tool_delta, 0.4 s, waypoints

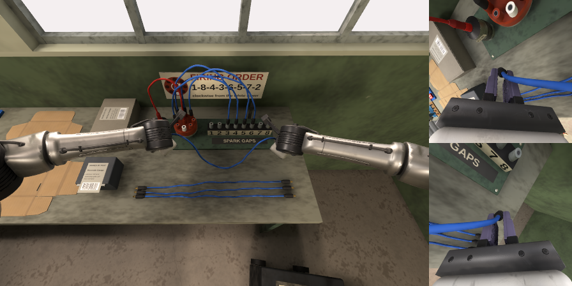R 248 579 356, 20 87 45, 64 -46 61, 14. L -184 553 353, -20 87 45, 65 46 -60, 14. Base. Head 0 58. Camera 709, 0 85 53, 100 0 0

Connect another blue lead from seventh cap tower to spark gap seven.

R546508508519515543486 L569511500481516456486 B500500500
